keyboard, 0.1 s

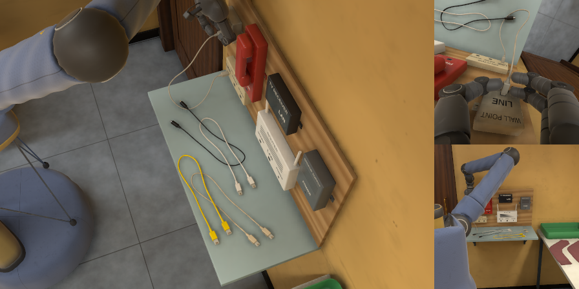R 5 996 993, 15 98 10, -56 -1 83, 13, tips 0 -19 158, 15 17 160, -15 16 160. Base. Camera 1238, 0 85 53, 100 0 0

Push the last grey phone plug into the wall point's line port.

> a2 f1 s1 e1 z7
